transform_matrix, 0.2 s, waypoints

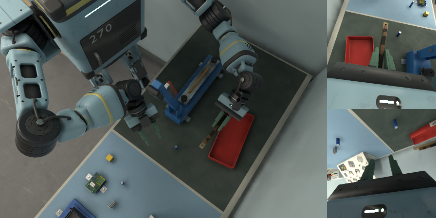R 446 -145 167, 69 -13 -71, 19 98 0, 40. L 568 77 117, 9 -73 -68, -99 -11 -1, 15. Base. Camera 676 -264 1055, -30 23 -92, 68 73 -4
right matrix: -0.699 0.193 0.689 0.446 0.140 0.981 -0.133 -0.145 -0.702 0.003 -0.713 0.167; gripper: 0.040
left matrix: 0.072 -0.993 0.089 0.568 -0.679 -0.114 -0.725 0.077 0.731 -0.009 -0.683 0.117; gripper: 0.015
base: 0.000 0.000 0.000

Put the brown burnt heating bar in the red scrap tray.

right matrix: -0.699 0.193 0.689 0.446 0.140 0.981 -0.134 -0.145 -0.702 0.003 -0.713 0.167
left matrix: 0.128 -0.981 0.149 0.589 -0.670 -0.196 -0.716 0.096 0.731 -0.009 -0.682 0.101; gripper: 0.000
